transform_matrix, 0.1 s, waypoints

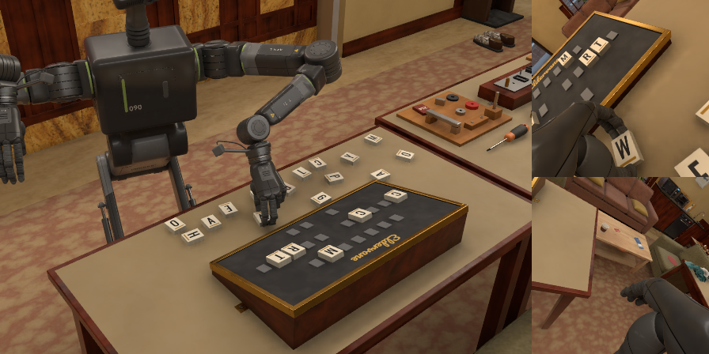R 367 -360 216, -1 0 -100, 99 -15 -1, 96, tips 15 -12 123, 21 106 124, 4 106 125, -13 107 122, -28 104 102. L 512 188 18, 0 0 -100, -100 -2 0, 41, tips 15 -18 124, 24 -73 125, 6 -73 125, -10 -42 56, -22 -41 52. Base. Camera 1721 -274 996, -78 30 -55, 36 93 0
right matrix: 0.146 0.989 -0.006 0.367 0.989 -0.146 -0.002 -0.360 -0.002 -0.006 -1.000 0.216; gripper: 0.096; thumb: 0.015 -0.012 0.123; index: 0.021 0.106 0.124; middle: 0.004 0.106 0.125; ring: -0.013 0.107 0.122; little: -0.028 0.104 0.102
left matrix: 0.020 -1.000 -0.004 0.512 -1.000 -0.020 -0.001 0.188 0.001 0.004 -1.000 0.018; gripper: 0.041; thumb: 0.015 -0.018 0.124; index: 0.024 -0.073 0.125; middle: 0.006 -0.073 0.125; ring: -0.010 -0.042 0.056; little: -0.022 -0.041 0.052
base: 0.000 0.000 0.000

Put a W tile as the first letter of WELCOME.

right matrix: 0.146 0.989 -0.006 0.368 0.989 -0.146 -0.001 -0.360 -0.002 -0.006 -1.000 0.216
left matrix: 0.028 -1.000 -0.002 0.525 -1.000 -0.028 -0.001 0.205 0.001 0.002 -1.000 0.056; gripper: 0.026; thumb: 0.017 -0.040 0.119; index: 0.023 -0.062 0.123; middle: 0.006 -0.062 0.122; little: -0.022 -0.042 0.051
